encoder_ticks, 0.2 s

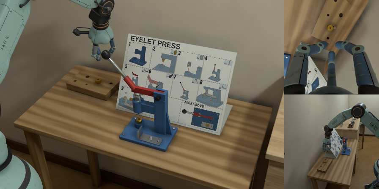R joints 17 33 86 21 46 -20, 573 -117 964, 20 17 -97, 97 -18 17, 22, tips 0 -19 146, 16 10 147, -16 10 146. Torso joints 279. Base. Camera -668 -692 1748, 77 26 -59, 29 -96 -4
2237,2425,3032,2283,2576,1817,22,0,-19,146,16,10,147,-16,10,146,279,0,0,2048

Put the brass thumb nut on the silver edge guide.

2201,2474,3001,2250,2571,1715,22,0,-19,146,17,10,147,-16,10,146,279,0,0,2048
